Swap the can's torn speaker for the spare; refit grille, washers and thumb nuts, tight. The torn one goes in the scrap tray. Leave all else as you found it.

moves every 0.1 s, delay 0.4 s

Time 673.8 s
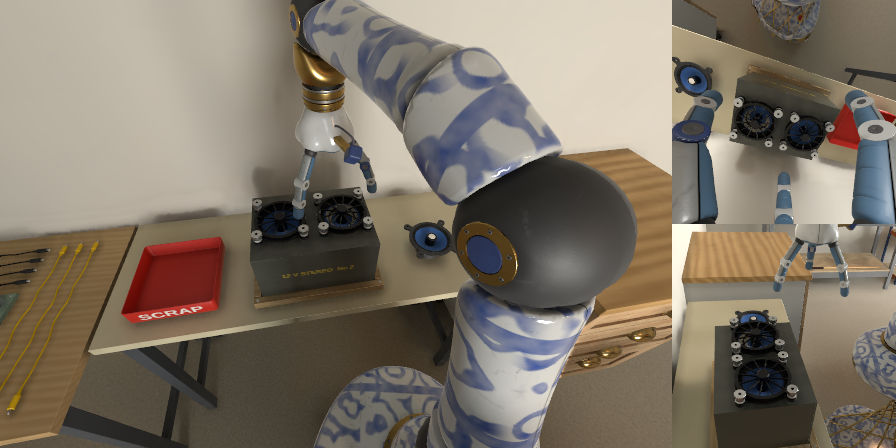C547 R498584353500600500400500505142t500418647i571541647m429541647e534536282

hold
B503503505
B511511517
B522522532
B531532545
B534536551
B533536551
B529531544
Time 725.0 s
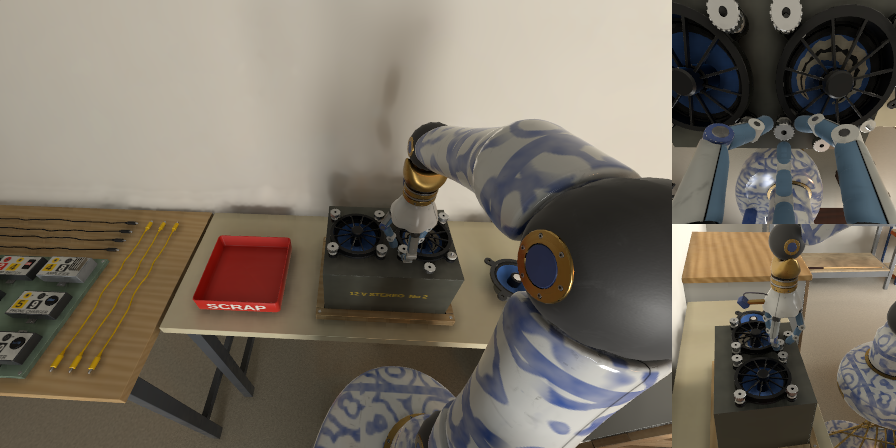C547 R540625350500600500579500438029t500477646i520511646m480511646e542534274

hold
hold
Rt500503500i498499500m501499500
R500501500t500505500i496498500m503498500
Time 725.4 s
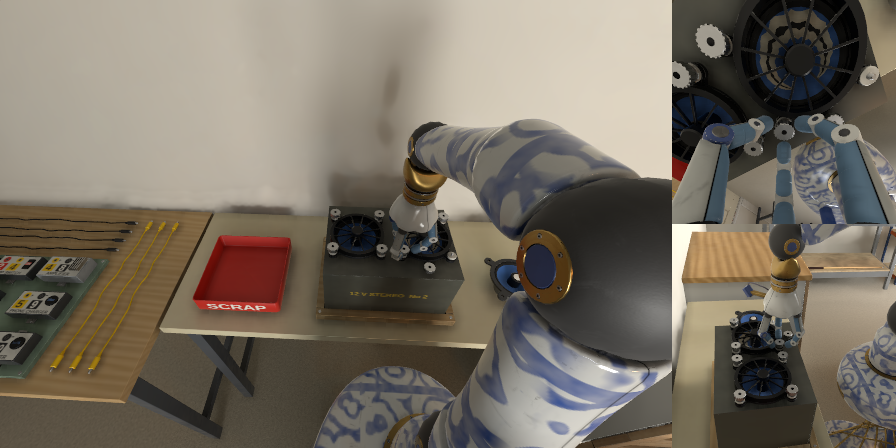C547 R540625350500600500538500408029t500477646i520511646m480511646e542534274

R500502500
R500502500500499500500t500505500i496498500m503498500
R500501500500498500500t500499500i496498500m503498500
R500500500500497500500t500501500i499500500m500501500
R500500500500491500500t500505498i495497497m505498498
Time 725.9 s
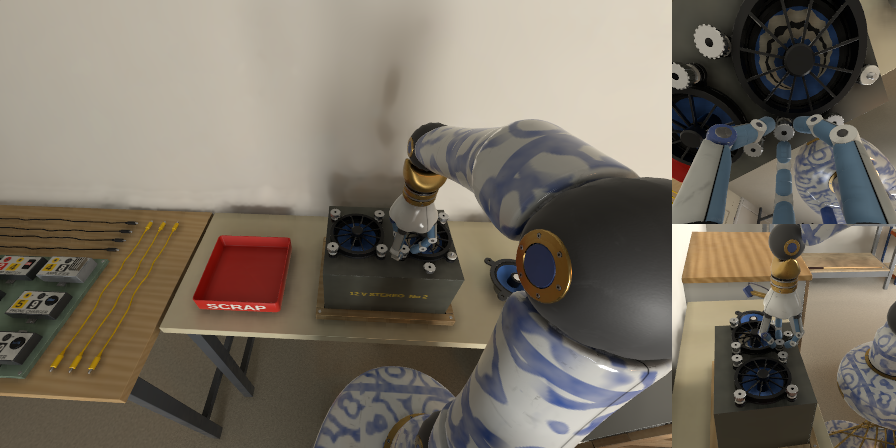C547 R540626350500600500539500408024t500481647i518510646m482510646e541534274

R500500500500481500500t500510496i490494494m510495495
R500500500500463500500t500512494i487491492m513492493
R500500499500448500500t500511495i488491493
R500500499500441500500m512494494
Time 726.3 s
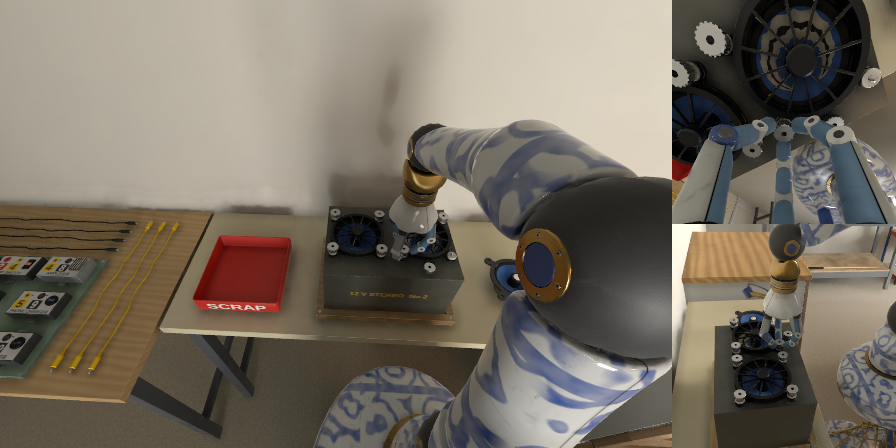C547 R540626350500600500542500409022t500481647i516510647m483510646e541534274

R500500499500439500500
R500500500500438500500
R500500500500438500500
R501500500500438500500
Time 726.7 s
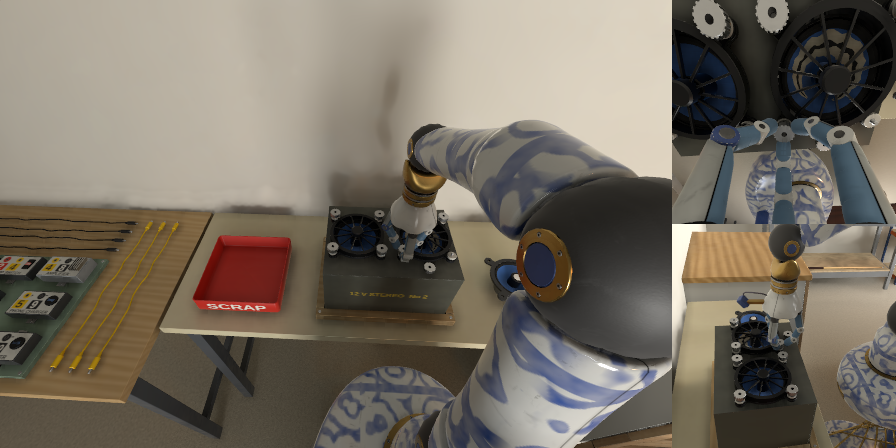C547 R540626350500600500585500448019t500483646i515509646m484508646e542534274

R501500500500439500500
R501500500500438500500
R500500500500439500500
R500500500500439500500
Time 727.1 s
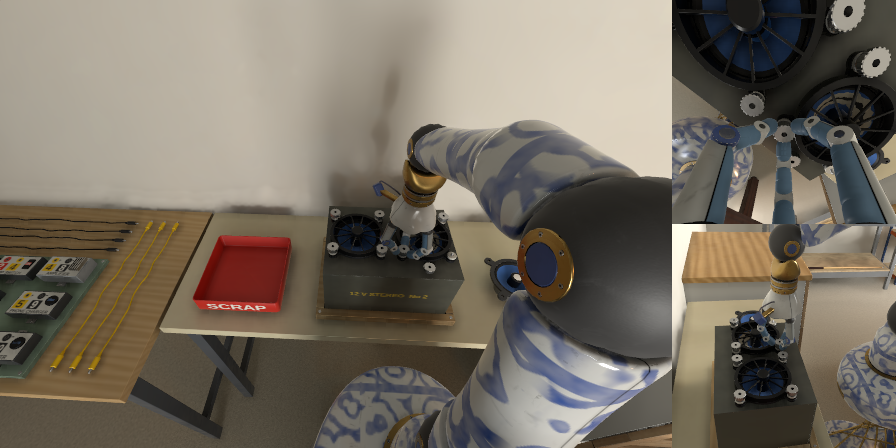C547 R540626350500600500594500535019t500483646i515509646m484509646e542534274

R501500500500438500500
R500500500501438500500
R500500500501438500500
R500500501500438499500
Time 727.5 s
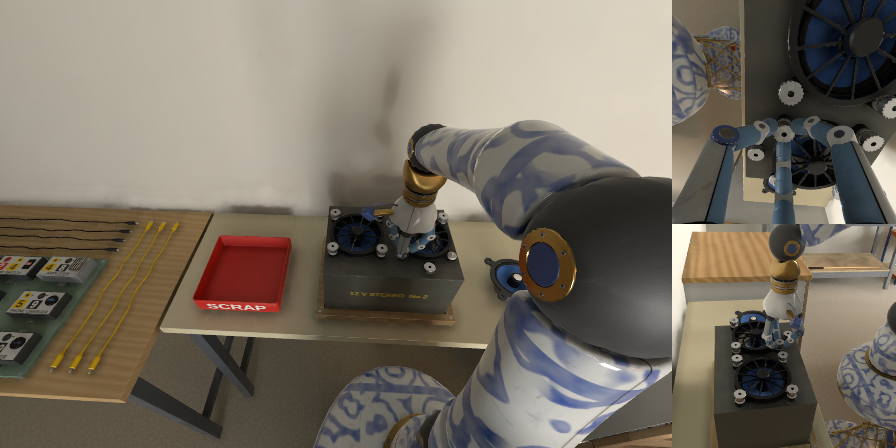C547 R540626350500600500532500595019t500483646i515509646m484509646e542534274

R500500501500438499500
R500500500500439500500
R500500500500439500500
R500500501500438500500
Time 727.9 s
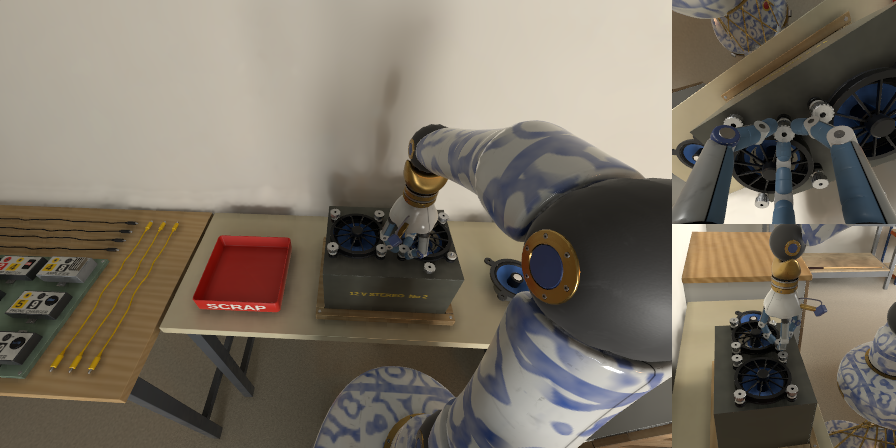C547 R540626350500600500445500584019t500483646i515509646m484509646e542534274

R500500500500438500500
R500500500501438500500
R500500500501440500500
R500500500500447500500
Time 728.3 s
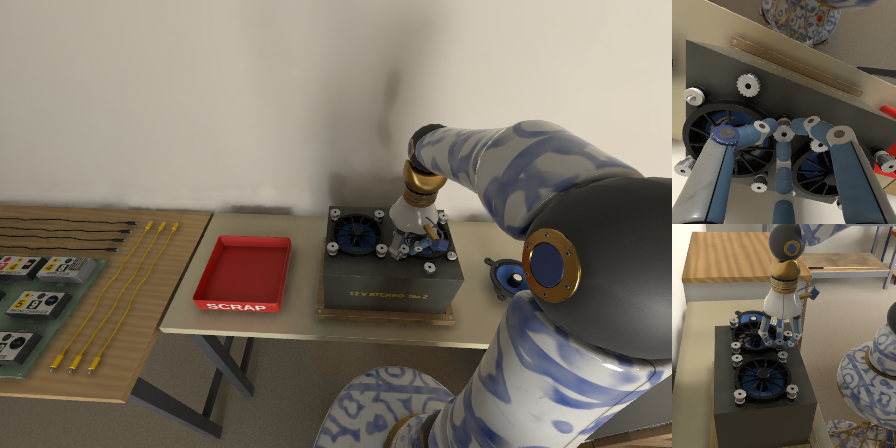C547 R540626350500600500400500510019t500483646i515509646m484509646e542534274

R500500500500457499500i489491494m512494494
R500500500500475500500
R500500500500491500500
hold
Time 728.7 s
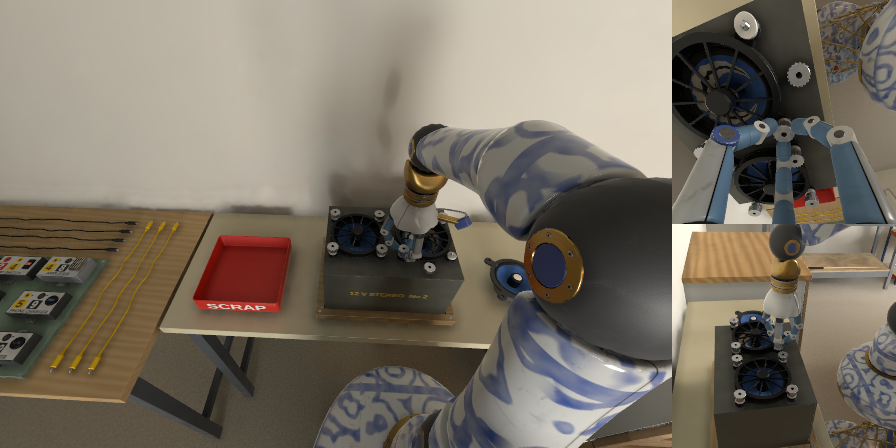C547 R540626350500600500422500437019t500483646i515509646m484509646e543534274

hold
Rt500505497i494495497m506497497
R500499500500503500500t500501500i499500500m500500501
R500498500500510500500t500499500i501500500m499500500
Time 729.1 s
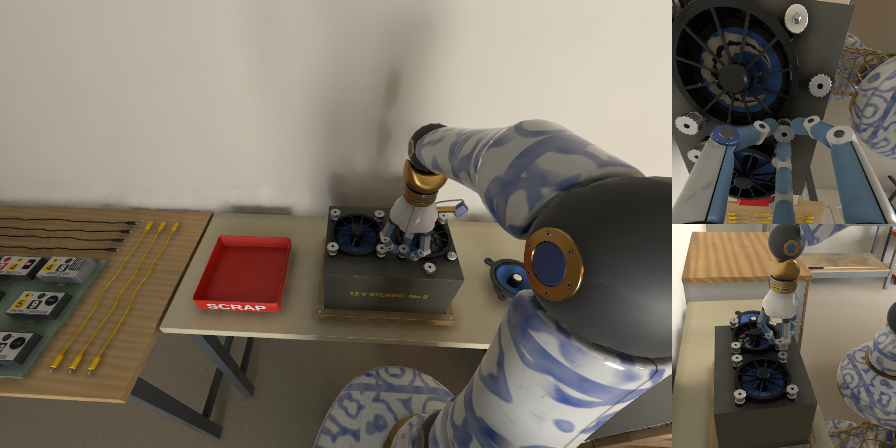C547 R540626350500600500454500411019t500483646i515509646m484509646e543534274

R500498500500520500500t500499500i501501500m499501500
R500499500500537500500t500498499i502501499m498501499
R500499500500553500500t500498499
R500499500500560500500t500498500i502501500m498501500
R500500500500562500500t500498500m499500500
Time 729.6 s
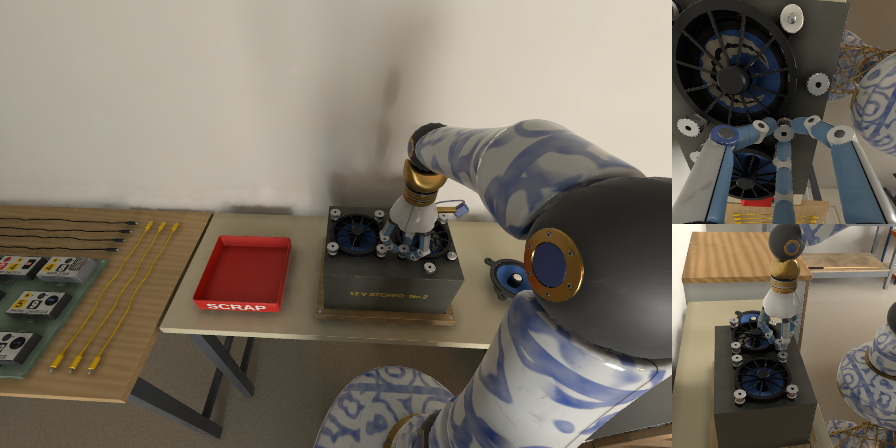C547 R540625350500600500448500414022t500482647i516509646m483510646e543534274

R500500500500562500500i501501501m499500501
R500500500500561501500
R500500500500561501500t500499501
R500500500500562500500
